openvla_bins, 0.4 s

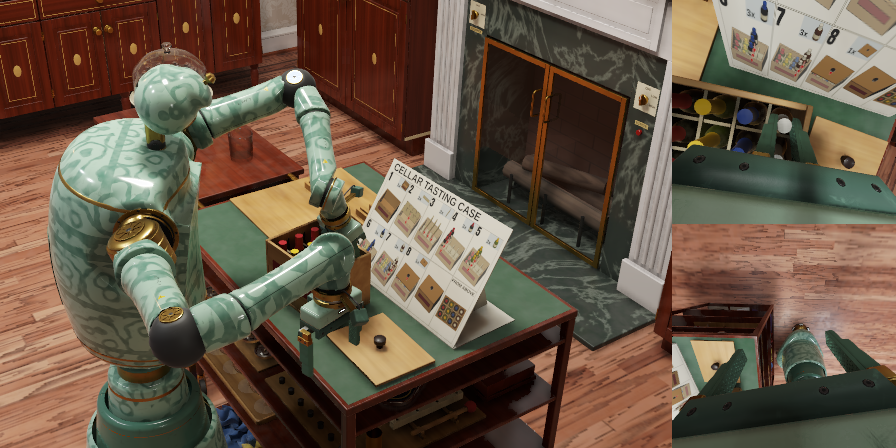R -8 231 1622, 0 86 52, -69 37 -62, 110. L 39 73 2124, 28 68 68, 63 40 -66, 18. Base. Camera 2072, 0 -86 -51

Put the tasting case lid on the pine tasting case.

128 128 128 128 128 128 255 128 120 123 127 128 128 77 128 128 128
